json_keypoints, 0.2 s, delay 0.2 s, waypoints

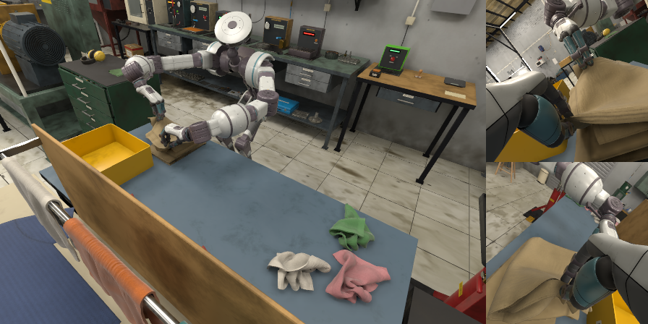R 859 46 164, 1 6 -100, 1 100 6, 2, tips 22 49 151, 28 71 154, 6 72 154. L 945 229 110, 8 -45 -89, -16 87 -46, 1, tips 23 -50 151, 30 -72 154, 6 -70 154. Base. Camera 1586 1126 825, -65 -45 -61, -60 80 5
{"right": {"points": [858.7, 39.0, 283.5, 859.3, 35.1, 163.1, 859.5, 57.1, 164.4], "thumb": [22.2, 49.3, 151.5], "index": [28.5, 71.3, 154.4], "middle": [6.2, 72.1, 153.9]}, "left": {"points": [935.3, 283.9, 216.4, 942.8, 238.5, 105.1, 946.2, 220.3, 114.8], "thumb": [23.3, -50.0, 151.2], "index": [30.0, -72.3, 154.0], "middle": [6.0, -70.3, 153.7]}, "base": [0.0, 0.0, 0.000]}

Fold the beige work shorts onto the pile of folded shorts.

{"right": {"points": [858.8, 37.6, 283.0, 859.4, 36.4, 162.6, 859.6, 56.4, 164.1], "thumb": [24.4, 72.5, 141.8], "index": [28.7, 53.1, 147.2], "middle": [6.2, 63.8, 149.8]}, "left": {"points": [934.9, 281.3, 222.4, 942.5, 235.3, 111.3, 945.8, 217.8, 120.6], "thumb": [24.3, -73.0, 141.2], "index": [29.3, -54.4, 146.9], "middle": [6.5, -63.2, 150.1]}, "base": [-0.1, -0.3, 0.000]}
